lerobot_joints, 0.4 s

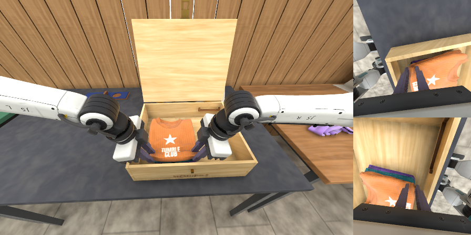R joints 96 41 -97 123 -95 69 -10, 394 -74 884, 14 25 -96, -99 -4 -15, 22. L joints 120 39 -124 127 -88 50 -5, 388 97 883, 16 -24 -96, 99 4 16, 22. Torso joints 313. Base. Head 0 42. Camera 154 0 1289, 74 0 -67, 0 -100 0
{"right_j1.pos": 95.6, "right_j2.pos": 41.5, "right_j3.pos": -97.3, "right_j4.pos": 123.4, "right_j5.pos": -94.7, "right_j6.pos": 69.0, "right_j7.pos": -10.2, "right_grip.pos": 18, "left_j1.pos": 120.0, "left_j2.pos": 39.0, "left_j3.pos": -124.4, "left_j4.pos": 127.3, "left_j5.pos": -87.9, "left_j6.pos": 50.2, "left_j7.pos": -5.2, "left_grip.pos": 17, "t1.pos": 313.4, "forward.pos": 0.0, "left.pos": 0.0, "turn_left.pos": 0.0, "pan.pos": 0.0, "tilt.pos": 42.1}

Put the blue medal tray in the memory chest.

{"right_j1.pos": 99.3, "right_j2.pos": 44.3, "right_j3.pos": -93.8, "right_j4.pos": 124.2, "right_j5.pos": -88.5, "right_j6.pos": 72.6, "right_j7.pos": -12.8, "right_grip.pos": 18, "left_j1.pos": 125.3, "left_j2.pos": 43.0, "left_j3.pos": -122.4, "left_j4.pos": 128.1, "left_j5.pos": -80.2, "left_j6.pos": 54.3, "left_j7.pos": -10.6, "left_grip.pos": 17, "t1.pos": 313.6, "forward.pos": 0.0, "left.pos": 0.0, "turn_left.pos": 0.0, "pan.pos": 0.1, "tilt.pos": 42.1}
